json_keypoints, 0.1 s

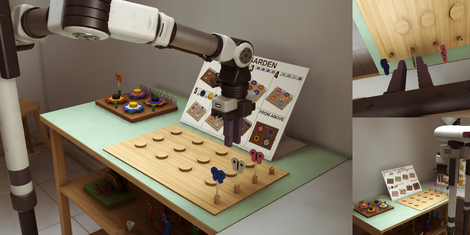R 509 -496 149, 0 -1 -100, 98 -19 1, 20. Base. Camera -360 -993 601, 73 57 -37, 61 -79 0
{"arm": {"points": [508.5, -494.6, 269.1, 489.4, -492.3, 149.0, 528.4, -500.1, 149.2]}, "base": [0.0, 0.0, 0.000]}

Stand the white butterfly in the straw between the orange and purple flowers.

{"arm": {"points": [503.1, -510.1, 253.1, 483.1, -508.8, 133.1, 522.2, -516.1, 133.1]}, "base": [-0.1, -0.1, 0.000]}
